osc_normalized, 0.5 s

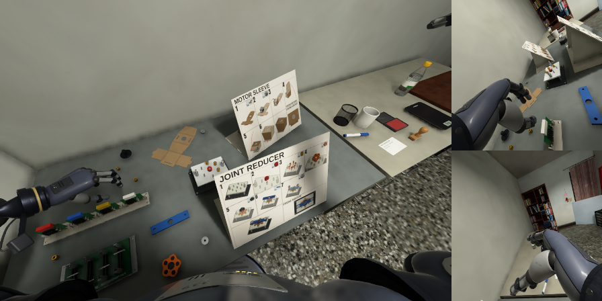R 469 -467 585, 91 -5 -40, 8 -95 31, 96, tips 15 -12 123, 21 106 124, 4 106 125, -13 107 122, -28 104 102. L 359 334 188, 26 -25 -93, -67 64 -36, 36, tips 15 -22 125, 24 -72 125, 6 -72 126, -10 -40 66, -21 -39 60. Base. Camera 125 -5 655, 62 -4 -79, -6 -100 0

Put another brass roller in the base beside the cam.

[0.000, 0.000, 0.000, 0.000, 0.000, 0.000, -1.00, 0.000, 0.000, 0.000, 0.000, 0.000, 0.000, 0.000, 0.000, 0.000, 0.000, 0.000, 0.000, 0.000, 0.000, 0.000, -0.377, 0.572, -0.144, 0.045, 0.077, 0.390, 0.26, 0.000, 0.000, 0.000, 0.000, 0.000, 0.000, 0.000, 0.000, 0.000, 0.000, 0.000, 0.000, 0.000, 0.000, 0.000, 0.000, 0.000, 0.000]
